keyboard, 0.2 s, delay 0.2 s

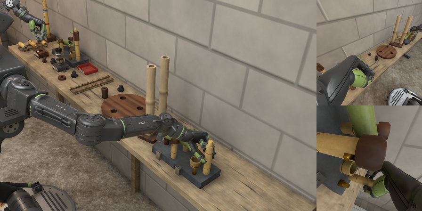R 224 866 1004, 52 57 -63, 76 3 65, 21, tips 15 28 124, 24 64 125, 7 64 125, -10 43 56, -22 42 51. L -587 658 1655, 17 86 -49, -94 -1 -35, 0, tips 15 -41 124, 23 -50 125, 6 -49 125, -10 -42 60, -22 -40 55. Base. Camera 971, 2 53 85, 100 -4 0

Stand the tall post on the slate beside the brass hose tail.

R> x15
